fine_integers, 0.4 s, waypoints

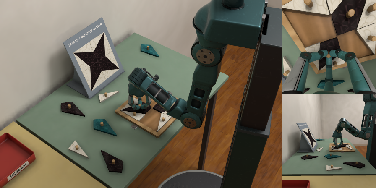R 355 -90 34, -4 -2 -100, -34 94 0, 7, tips 0 -13 150, 9 5 150, -10 6 150. Base. Camera -24 1076 1290, 22 -68 -69, -95 -30 0
35529,-8968,3368,5412,-30522,132,655,0,-1271,15017,909,525,14956,-998,576,14977,0,0,0

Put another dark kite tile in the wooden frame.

35482,-8994,2857,5464,-30858,58,480,0,365,14090,-1181,-669,13366,1199,-822,13276,-11,0,0
